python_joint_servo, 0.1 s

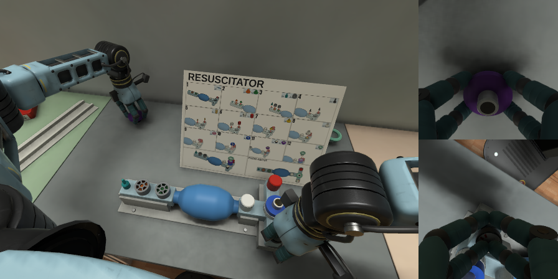R joints 115 30 -109 137 -79 70 146, 271 -60 102, -1 1 -100, -72 70 1, 0, tips 19 -5 130, 19 8 130, -19 7 129, -19 -7 129. L joints 83 70 -94 74 -89 79 -103, 491 492 27, 0 0 -100, -30 -96 1, 31, tips 20 23 129, 19 -24 130, -19 -25 130, -19 24 130. Torso joints 613. Base. Camera 123 34 528, 58 26 -77, 42 -91 0
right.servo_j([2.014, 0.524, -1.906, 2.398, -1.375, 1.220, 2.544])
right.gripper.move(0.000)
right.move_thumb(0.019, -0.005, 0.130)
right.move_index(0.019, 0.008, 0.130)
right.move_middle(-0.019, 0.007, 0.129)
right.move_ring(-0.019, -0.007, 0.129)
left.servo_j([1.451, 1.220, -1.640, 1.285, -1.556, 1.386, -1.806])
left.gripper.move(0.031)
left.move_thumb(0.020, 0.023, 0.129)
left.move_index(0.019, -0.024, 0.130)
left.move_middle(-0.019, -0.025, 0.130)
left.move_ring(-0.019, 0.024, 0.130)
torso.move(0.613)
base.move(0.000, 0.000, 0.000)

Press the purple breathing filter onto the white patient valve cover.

right.servo_j([2.029, 0.538, -1.883, 2.398, -1.343, 1.238, 2.530])
right.move_thumb(0.019, -0.003, 0.130)
right.move_index(0.019, 0.004, 0.129)
right.move_middle(-0.019, 0.003, 0.128)
right.move_ring(-0.019, -0.004, 0.129)
left.servo_j([1.469, 1.233, -1.632, 1.308, -1.559, 1.410, -1.797])
left.gripper.move(0.016)
left.move_thumb(0.019, -0.008, 0.114)
left.move_index(0.019, 0.022, 0.102)
left.move_middle(-0.019, 0.021, 0.101)
left.move_ring(-0.019, -0.021, 0.101)
